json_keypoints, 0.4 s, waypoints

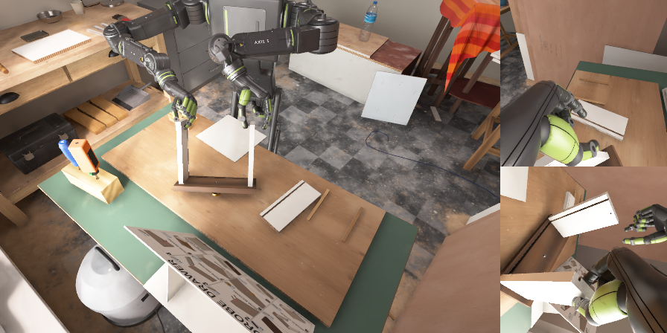R 560 -96 1032, 83 8 -56, -10 100 0, 1, tips 15 35 124, 16 58 124, 7 45 62, -10 43 56, -22 42 51. L 585 146 1102, 55 8 -83, 16 -99 1, 22, tips 15 -21 125, 15 -73 125, 6 -43 74, -10 -40 66, -22 -39 60. Base. Camera 1178 258 1594, -66 -14 -74, -22 98 1
{"right": {"points": [461.3, -105.8, 1099.3, 561.4, -106.4, 1032.3, 559.3, -85.0, 1032.3], "thumb": [15.3, 35.5, 123.6], "index": [15.9, 58.4, 124.2], "middle": [6.7, 45.4, 62.3], "ring": [-9.8, 42.5, 56.1], "little": [-22.1, 41.8, 51.2]}, "left": {"points": [519.6, 136.3, 1202.4, 588.6, 124.9, 1102.6, 581.9, 166.2, 1102.0], "thumb": [14.8, -21.0, 124.5], "index": [15.0, -72.6, 125.5], "middle": [6.1, -43.2, 73.9], "ring": [-10.1, -40.1, 65.9], "little": [-21.5, -38.7, 59.7]}, "base": [0.0, 0.0, 0.000]}

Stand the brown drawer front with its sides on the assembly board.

{"right": {"points": [458.1, -105.9, 1097.0, 558.4, -105.1, 1030.4, 556.3, -85.2, 1030.6], "thumb": [19.0, 64.5, 109.6], "index": [22.3, 28.6, 107.5], "middle": [6.6, 45.5, 62.3], "ring": [-9.9, 42.0, 56.7], "little": [-21.6, 41.2, 51.3]}, "left": {"points": [519.8, 136.7, 1202.5, 588.8, 125.1, 1102.8, 582.1, 166.5, 1102.2], "thumb": [14.7, -20.5, 124.6], "index": [14.9, -72.3, 125.5], "middle": [6.3, -43.2, 73.9], "ring": [-10.1, -40.2, 65.7], "little": [-21.3, -38.7, 59.8]}, "base": [0.0, 0.2, 0.000]}
